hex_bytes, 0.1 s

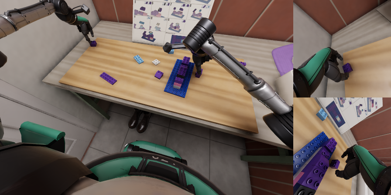R 230 351 349, 37 92 -15, 38 -1 93, 32, tips 15 15 125, 15 79 126, 6 44 74, -10 41 66, -22 39 60. L -356 359 626, 0 100 0, 2 0 -100, 33, tips 15 -14 124, 15 -79 125, 6 -44 74, -10 -40 66, -21 -39 59. Base. Camera 420, -4 87 49, 100 4 0

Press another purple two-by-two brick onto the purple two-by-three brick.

81E7FA8537F5804805AC3800800800800800800800800800800800800800800800800800800800800800A8E800800800800800800800800800800800800800800800800800800
